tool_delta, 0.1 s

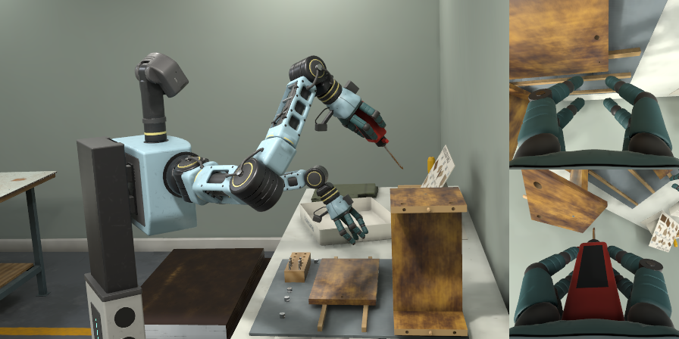R 269 261 1730, 69 67 26, -36 0 93, 35, tips 18 -27 129, 19 24 130, -19 25 130, -19 -25 130. L 278 647 2116, 53 83 -19, 34 0 94, 29, tips 19 23 131, 19 -23 131, -19 -22 131, -19 22 131. Base. Camera 770, -1 20 98, 100 6 0

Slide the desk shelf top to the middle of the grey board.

R500500499500500500485t500530488i504455470m505456474r504545469 L494490503501500502501 B500499507
